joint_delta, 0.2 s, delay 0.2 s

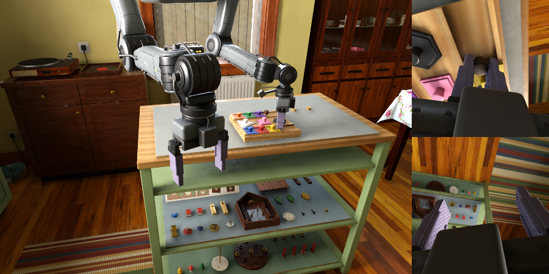R joints 30 2 3 68 -3 -98 -1, 597 -277 206, 0 0 -100, 0 -100 0, 94. L joints -16 -9 4 101 52 -80 -13, 301 283 63, 1 0 -100, 71 -71 1, 20. Torso joints 710. Base. Camera 1031 -528 542, -76 47 -45, 53 85 -1

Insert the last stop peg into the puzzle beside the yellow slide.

R500500500501500499500500 L503509491496508494504515 B500500500
